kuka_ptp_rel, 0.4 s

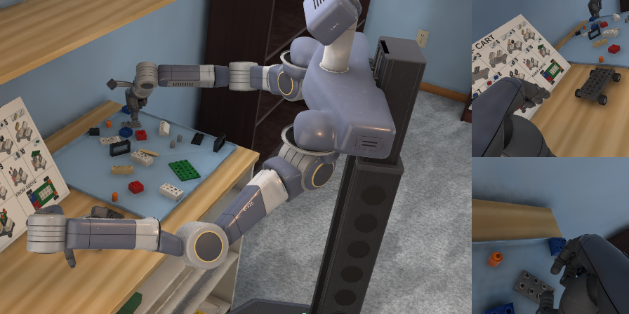R joints 52 68 -81 65 29 -81 82, 587 -466 41, 1 -1 -100, 39 -92 2, 13, tips 17 27 106, 18 67 108, 6 43 75, -10 40 67, -21 39 60. L joints 41 73 -36 33 89 -102 -67, 583 336 170, -11 -33 -94, -50 83 -24, 96, tips 15 12 123, 21 -106 124, 4 -106 125, -13 -107 122, -28 -104 102. Torso joints 487. Base. Camera 258 1388 1098, -1 -85 -53, -99 -5 11

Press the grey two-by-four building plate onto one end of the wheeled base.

R: PTP_REL {A1 -0.02, A2 -0.44, A3 -0.15, A4 -0.50, A5 -0.33, A6 0.63, A7 0.04}
R: GRIP(13.1)
L: PTP_REL {A1 0.00, A2 -0.02, A3 0.00, A4 0.05, A5 0.00, A6 0.01, A7 0.03}
